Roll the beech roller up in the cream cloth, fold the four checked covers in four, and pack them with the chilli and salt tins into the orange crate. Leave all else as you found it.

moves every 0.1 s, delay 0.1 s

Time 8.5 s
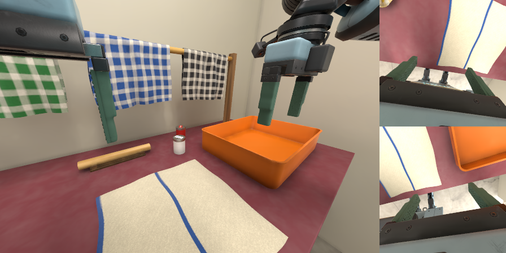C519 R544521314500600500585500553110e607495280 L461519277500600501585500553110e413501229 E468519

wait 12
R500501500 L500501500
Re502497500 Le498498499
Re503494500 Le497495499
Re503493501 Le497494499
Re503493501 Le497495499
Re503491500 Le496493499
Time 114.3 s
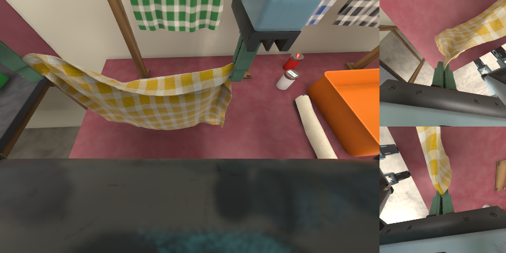C563 R519546297500600500499500600003e594503285 L423546296500600500572500430002e364528263 E500563

hold
hold
hold
hold
hold
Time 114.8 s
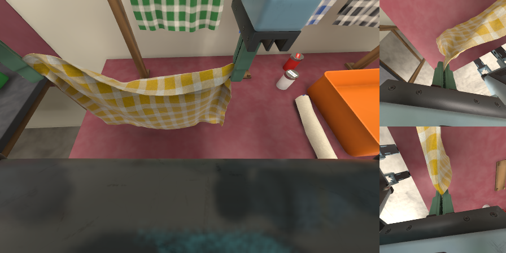C563 R519546297500600500499500600003e594503285 L423546296500600500572500430002e364528263 E500563

hold
hold
hold
hold
hold
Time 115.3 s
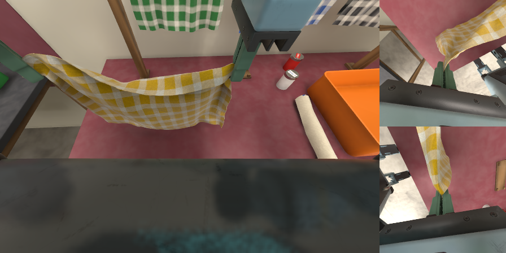C563 R519546297500600500499500600003e594503285 L423546296500600500572500430002e364528263 E500563

hold
hold
hold
hold
hold
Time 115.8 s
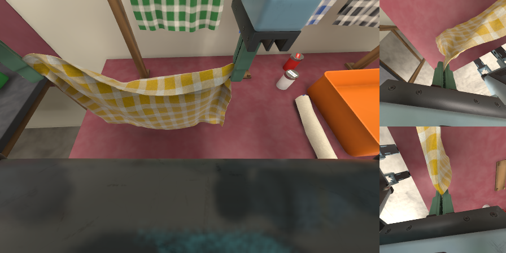C563 R519546297500600500499500600003e594503285 L423546296500600500572500430002e364528263 E500563

hold
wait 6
R500501500 L498502500
R500503500 L495503500
R500506500 L492505500
R500507500 L489506500
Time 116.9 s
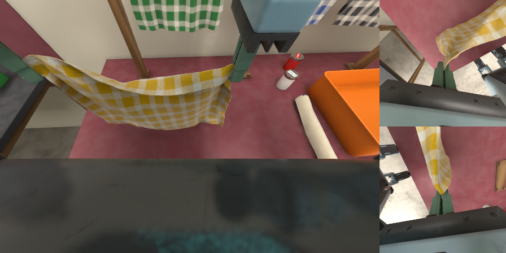C563 R519547297500600500499500600003e594504285 L422547296500600501572500430002e363529261 E500563

R500507500 L488507501
R500506500 L489507501
R500506500 L489507501
R500507500 L489507500
R500506500 L491505500
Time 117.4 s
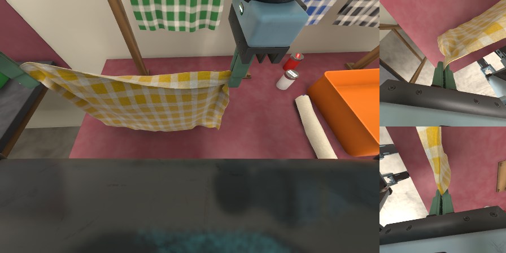C563 R519551297501600500499500600003e594506286 L416551296500600500572500430002e360532256 E500563

R500504500 L494503501
hold
L499501500
hold
hold
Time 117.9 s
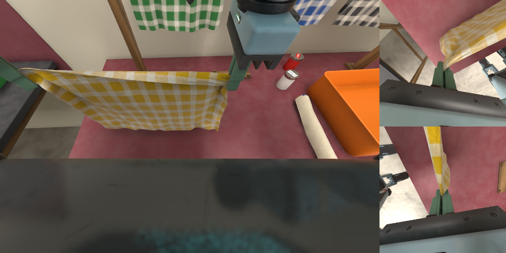C563 R519552297500600500499500600003e594506286 L414552296500600501572500430002e359532255 E500563

hold
R501500500
hold
hold
hold
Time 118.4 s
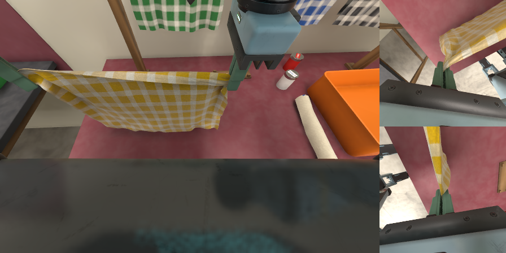C563 R519552297500600500499500600003e594506286 L414552296500600501572500430002e359532255 E500563

hold
hold
hold
hold
hold
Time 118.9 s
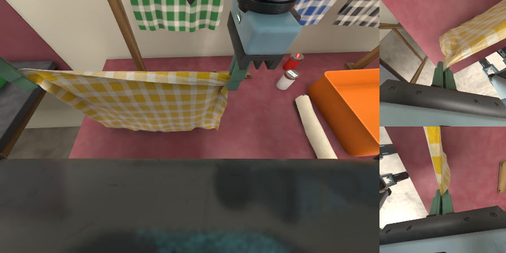C563 R519552297500600500499500600003e594506286 L414552296500600501572500430002e359532255 E500563

hold
R500499508 L500499509
R500499518e498501502 L500499518
R500500527e496501503 L499500527
R500500532 L498500532
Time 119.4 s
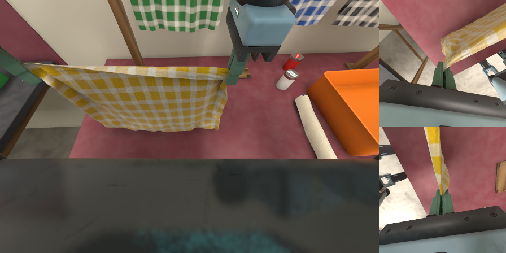C563 R519552304500600500499500600003e593507287 L414552303500600500571500430002e361532259 E500563

R500499533 L499499532
R501500529 L500500523
R501500518 L500500510
hold
hold
